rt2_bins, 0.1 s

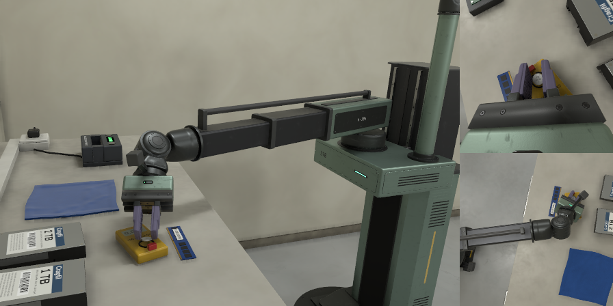R 838 394 51, 21 77 -60, 96 -27 0, 19. Camera 954 1099 422, -35 -89 -29, -93 35 4

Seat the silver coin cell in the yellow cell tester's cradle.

0 128 128 127 125 127 128 210
